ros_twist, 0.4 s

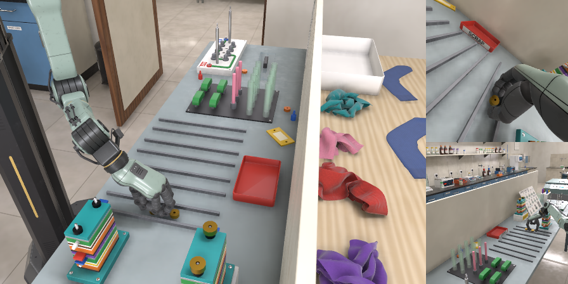R 280 -432 22, 0 0 -100, 87 -50 0, 38, tips 20 27 148, 31 85 150, 9 85 150, -13 49 79. Base. Camera 263 -1124 731, 21 78 -59, 96 -27 -1

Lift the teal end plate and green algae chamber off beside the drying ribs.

twist: {linear: {x: -0.009, y: -0.005, z: 0.121}, angular: {x: 0.00, y: 0.00, z: 0.00}}
gripper: {position: 0.048}
thumb: {thumb_x: -0.001, thumb_y: -0.011, thumb_z: 0.000}
index: {index_x: -0.002, index_y: 0.009, index_z: 0.000}
middle: {middle_x: 0.000, middle_y: 0.008, middle_z: 0.001}
ring: {ring_x: 0.000, ring_y: 0.000, ring_z: 0.000}
cmd_vel: {linear: {x: 0.000, y: 0.000}, angular: {z: 0.000}}
